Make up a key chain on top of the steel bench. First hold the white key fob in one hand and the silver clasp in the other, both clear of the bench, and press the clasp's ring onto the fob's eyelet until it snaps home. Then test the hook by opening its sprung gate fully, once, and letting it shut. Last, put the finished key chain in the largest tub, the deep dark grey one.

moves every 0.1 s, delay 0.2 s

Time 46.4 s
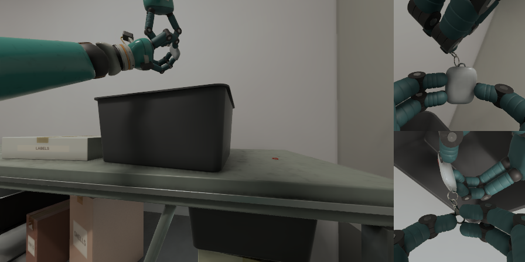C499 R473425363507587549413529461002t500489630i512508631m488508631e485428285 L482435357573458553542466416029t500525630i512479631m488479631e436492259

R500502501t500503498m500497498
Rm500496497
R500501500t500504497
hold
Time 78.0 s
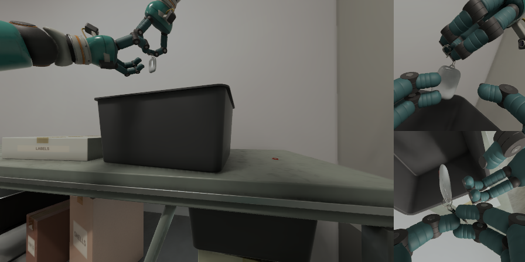C499 R457431363452584524438487422000t500492630i512504631m488500629e490424287 L458441355569473567561472426040t500529630i512472631m488472631e417493250

R491500500497492508500 L488500501507496517500
R491500500497492507500 L488499501506496518500
R491500500497491507500 L488499501506496518500
R491501500496491508500 L488500501506497518500
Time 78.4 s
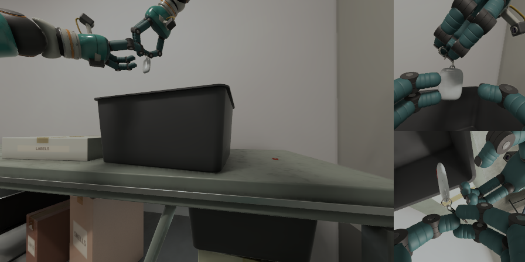C499 R452431363440579514451477416000t500492630i512504631m488500629e492423290 L454441355570482570570498429040t500529630i512472631m488472631e415488249

R490501500496492508500 L488500501505497518500
R490501500497492508500 L488499501505497519500
R491500499497491508500 L488499500504498519500
R493500500498493506500 L490498500503499515500
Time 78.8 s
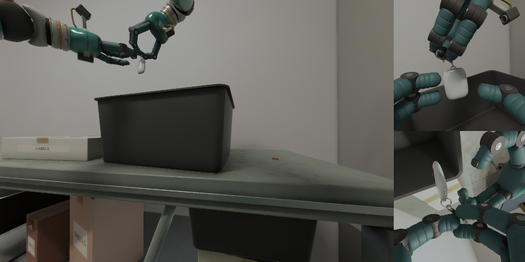C499 R448431362430572501465468412000t500492630i512504631m488500629e495423295 L448441356569495572571523434040t500529630i512472631m488472631e412482249

R495500500498495505500 L493500501502499511500
R496500500 L495500500501499506500
L498499500
R500500500
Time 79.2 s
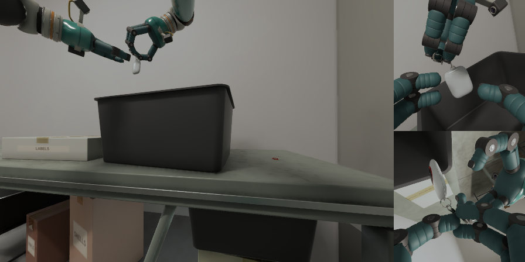C499 R444431362424565491478462410000t500492630i512504631m488500629e498424300 L444441356567506574565543437040t500529630i512472631m488472631e411475248

L501500500
hold
hold
hold
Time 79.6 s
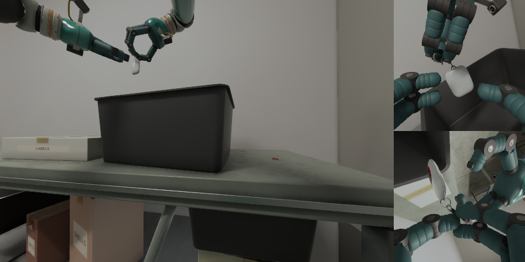C499 R444431362424564490479461410000t500492630i512504631m488500629e498424300 L443441356567507574564544437040t500529630i512472631m488472631e411474248

Rt500513489i500493498m500495497 L505499502
Rt500515487i500491496m500493495 L510499504
L511499504
Rt500515487i500490496m500493495 L507499503
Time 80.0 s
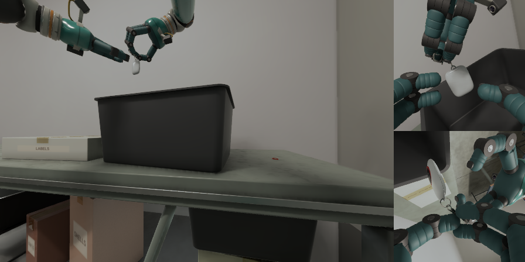C499 R444431362424564491479461410000t500492630i512504631m488500629e498424300 L444441356567507574564544437040t500529630i512472631m488472631e411474249

hold
L501500501
hold
L501500500
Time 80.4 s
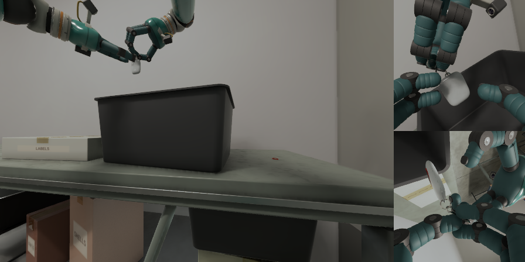C499 R444431362424564491479462410000t500494629i512504631m488499628e498424300 L447441357567507574564544437040t500529630i512472631m488472631e413474250

hold
L501501501
Rt500513489i500489495 L502502502
hold
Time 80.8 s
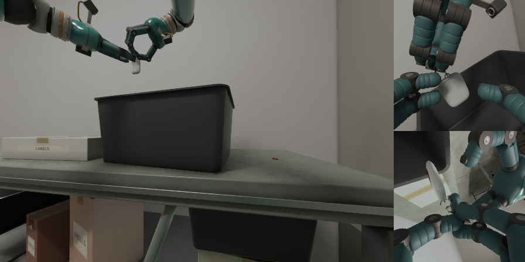C499 R444431362424564491479461410000t500494629i512504631m488499628e498424300 L448441358567507574564544437040t500529630i512472631m488472631e413474250

L501500501
hold
hold
hold
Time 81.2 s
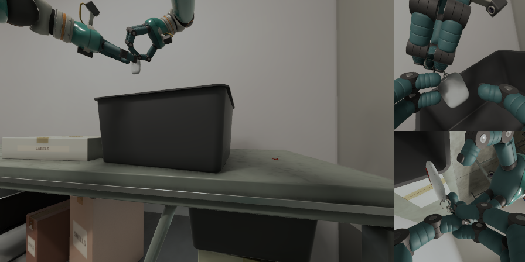C499 R444431362424564491479462410000t500494629i512504631m488499628e498424300 L448441358567507574564544437040t500529630i512472631m488472631e413474250

L501500501
L501499501
L501499501
hold
hold
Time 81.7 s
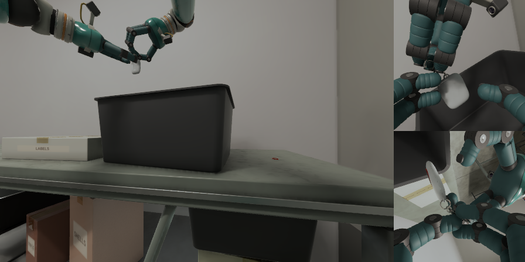C499 R444431362424564491479462410000t500494629i512504631m488499628e498424300 L448441358567507574564544437040t500529630i512473630m488472631e413473250

L501500501
Li500499501
L502500502
hold
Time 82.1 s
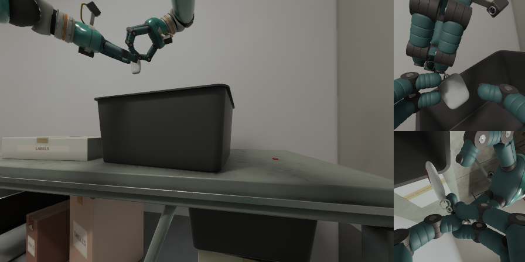C499 R444431362424564491479462410000t500494629i512504631m488499628e498424300 L448441359567507574565544437039t500529630i512473630m488472631e414473250

Li500498501
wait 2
L501500501
Li500497502
L502500502
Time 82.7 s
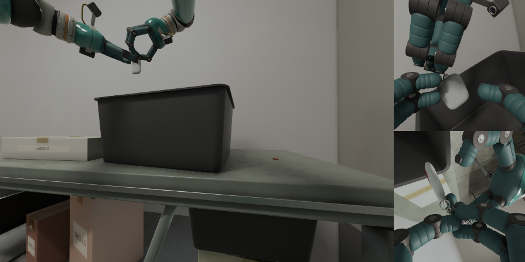C499 R444431362424564491479462410000t500494629i512504631m488499628e498424300 L449441359567507574565544438039t500529630i512473630m488472631e414473251

hold
hold
hold
L502500501i500496502
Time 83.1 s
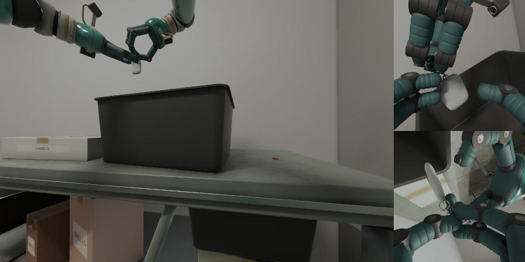C499 R444431362424564491479462410000t500494629i512503631m488499628e498424300 L449441359567507574565544438039t500529630i512473630m488472631e414473251

L502500502
L503500502
Li500496503
hold
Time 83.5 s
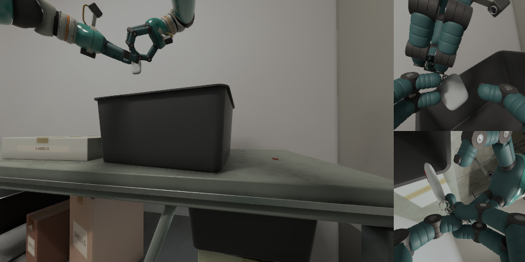C499 R444431362424564491479462410000t500494629i512503631m488499628e498424300 L449441360567507574565544438039t500529630i512473630m488472631e414473251

Li500495503
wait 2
L503501502i500495503
L503501503
L503501504
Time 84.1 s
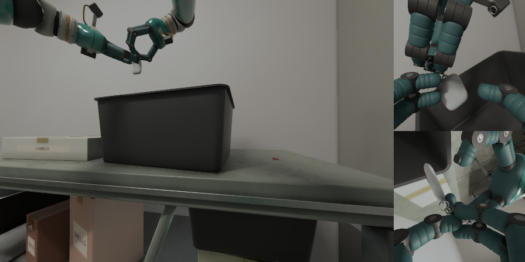C499 R444431362424564491479462410000t500494629i512503631m488499628e498424300 L449441360567507574565544438039t500529630i512473630m488472631e414473251

hold
L504501503i500494504
hold
L503501502i500493504
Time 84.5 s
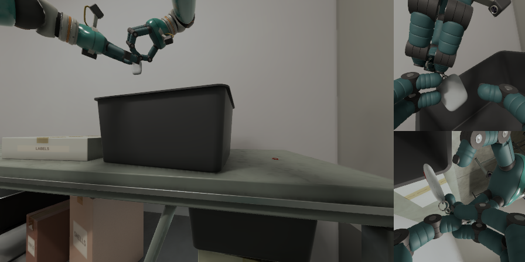C499 R444431363424564491478462410000t500494629i512503631m488499628e498424300 L449441360567507574565544438039t500529630i512473630m488472631e415473251

L503501502499501501500
hold
Li500492504
hold
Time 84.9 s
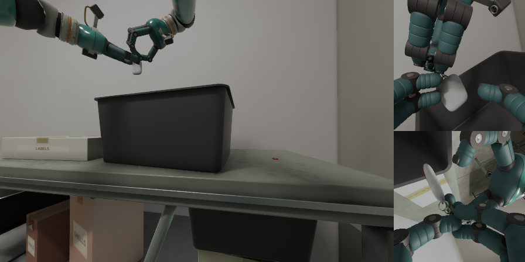C499 R445431363424564491478462410000t500494629i512502631m488499628e498424300 L449441360567507574565544438039t500529630i512473630m488472631e415473251

hold
L504501503i500491505
L505501503
L505501504
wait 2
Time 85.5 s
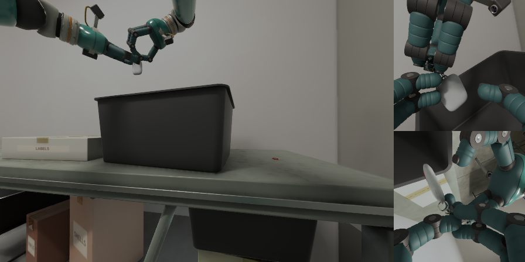C499 R445431363424564491478462410000t500494629i512502631m488499628e498424301 L450441360567507574565544438039t500529630i512473630m488472631e415473251

Li500490505
hold
L504501502
L503501500
L501500499i500489505
L499500497
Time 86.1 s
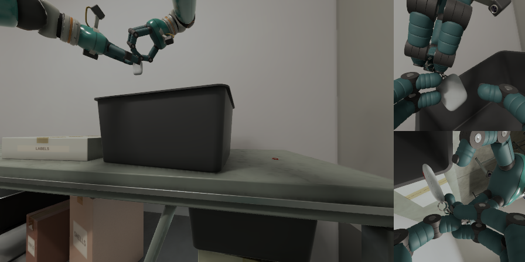C499 R445431363424564491478462410000t500493629i512502630m488498628e499424301 L450441361567507574565544438039t500529630i512473630m488472631e415473251

L498500496
Rt500513490i500491494 L496500495
L496499495i500494503
L497499497i500496501
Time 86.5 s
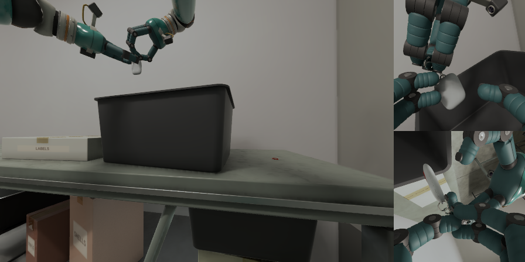C499 R444431363424564491479462410000t500494629i512502631m488499628e498424300 L449441359567507574564544438041t500529630i512469632m488472631e414473250

Li500503498
Li500507496
Li500507497
Li500505498
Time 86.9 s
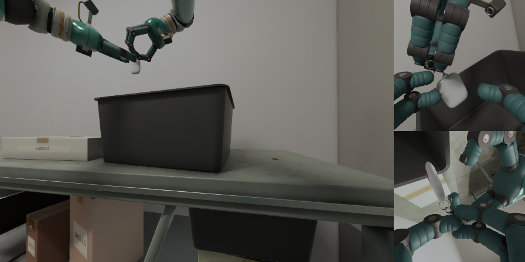C499 R444431362424564490479462410000t500494629i512503631m488499628e498424300 L448441358567508574564544437044t500529630i512464634m488472631e413474250

hold
R500500500
hold
L500501500499498498500t500504500i500496500m500495500
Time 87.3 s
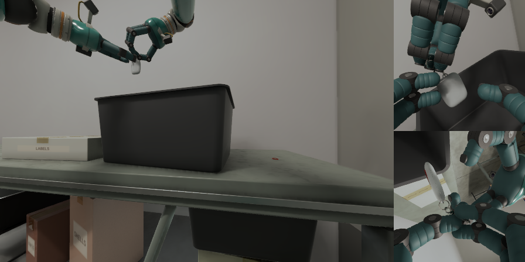C499 R444431362424564491479462410000t500494629i512503631m488499628e498424300 L448441357567508574564544437040t500529630i512471631m488472631e413473250

L499501500498496495500
L497502501497493492500
L497502501496491489500
L498503501496489488500
